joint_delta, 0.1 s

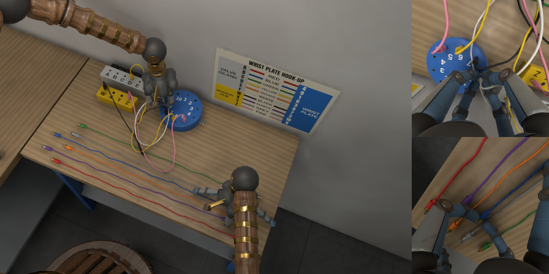R joints 69 44 -98 101 44 -93 21, 585 -300 5, -2 -1 -100, 97 23 -2, 18, tips 0 -18 160, 146 0 157, 0 20 163, -145 0 159. L joints 26 89 -125 79 97 -52 39, 753 147 85, 2 -5 -100, -98 21 -3, 7, tips 0 15 178, 13 -1 180, 0 -12 178, -13 0 179. Torso joints 511. Base. Camera 214 -379 1243, 39 23 -89, 59 -81 5

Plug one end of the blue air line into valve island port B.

R510496491503491512498505t500496503m500500500r498500499 L500498501500498499501493t500485491i476500484m500522486r523500485 T498 B500500500
